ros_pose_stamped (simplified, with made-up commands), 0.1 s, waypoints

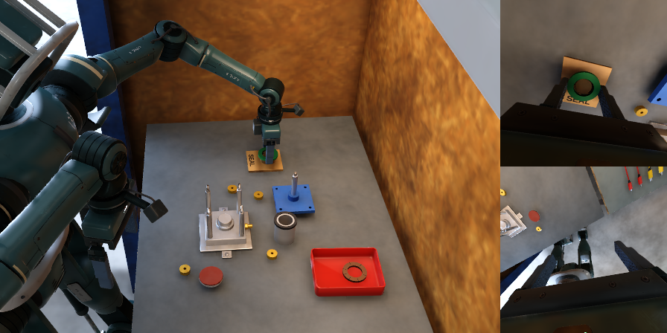R 299 -186 366, 0 0 -100, 0 -100 0, 110. L 453 512 36, -1 0 -100, 27 -96 0, 57. Base. Camera 610 -768 1105, -12 74 -66, 98 17 2
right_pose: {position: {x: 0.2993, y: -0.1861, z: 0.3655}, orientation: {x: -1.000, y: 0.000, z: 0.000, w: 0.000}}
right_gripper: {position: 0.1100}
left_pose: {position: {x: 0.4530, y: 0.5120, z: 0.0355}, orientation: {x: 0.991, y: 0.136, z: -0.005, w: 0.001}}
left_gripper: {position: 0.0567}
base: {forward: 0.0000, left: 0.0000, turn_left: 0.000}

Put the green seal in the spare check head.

right_pose: {position: {x: 0.2990, y: -0.1863, z: 0.3656}, orientation: {x: -1.000, y: 0.000, z: 0.000, w: 0.000}}
left_pose: {position: {x: 0.4480, y: 0.4894, z: 0.0843}, orientation: {x: 0.991, y: 0.137, z: -0.005, w: 0.001}}
left_gripper: {position: 0.0469}
base: {forward: -0.0002, left: 0.0000, turn_left: 0.000}
